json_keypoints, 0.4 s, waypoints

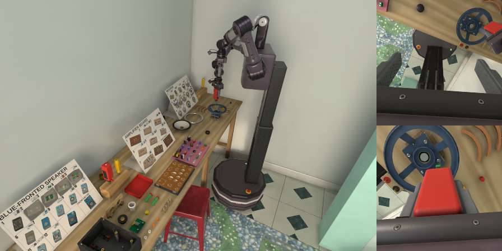R 312 -230 1013, 0 0 -100, 68 -74 0, 42. L 308 -20 1310, 0 0 -100, 0 -100 0, 110. Base. Camera 299 1683 1964, 11 -82 -57, -99 -16 3
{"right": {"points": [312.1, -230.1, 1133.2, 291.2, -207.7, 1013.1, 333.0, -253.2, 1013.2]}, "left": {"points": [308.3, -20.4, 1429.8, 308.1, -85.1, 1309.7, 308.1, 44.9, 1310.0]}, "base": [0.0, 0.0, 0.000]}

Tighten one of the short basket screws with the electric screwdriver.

{"right": {"points": [311.8, -229.9, 1115.2, 295.3, -212.1, 995.0, 328.9, -248.7, 995.3]}, "left": {"points": [308.2, -21.0, 1429.8, 308.1, -85.8, 1309.7, 308.0, 44.2, 1309.9]}, "base": [0.2, 0.2, 0.000]}
